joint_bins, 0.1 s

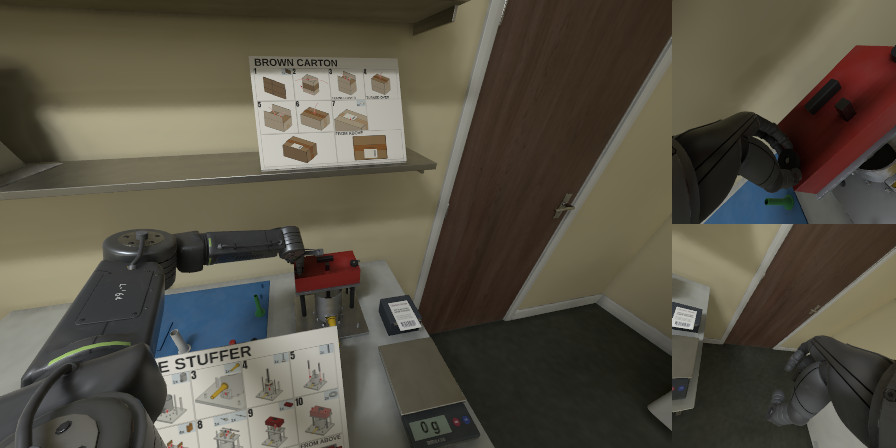R joints 128 68 -108 118 82 -74 51, 493 -270 508, 0 0 -100, 100 0 0, 17, tips 14 19 90, 14 60 91, 5 37 63, -9 34 55, -18 33 50. L joints 84 65 -103 88 50 -59 78, 573 439 255, -1 0 -100, -79 -61 1, 25, tips 13 -19 104, 20 -56 105, 5 -58 105, -8 -33 55, -18 -33 50. Torso joints 893. Base. Head 30 31. Camera 132 45 786, 74 43 -52, 50 -87 0

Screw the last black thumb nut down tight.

128 128 128 128 128 128 128 52 128 128 128 128 128 128 128 128 128 128 128 128 128 128 128 129 130 126 119 164 146 68 20 128 125 128 128 129 128 128 129 128 128 128 128 128 128 127 128 128 128 128 128 128
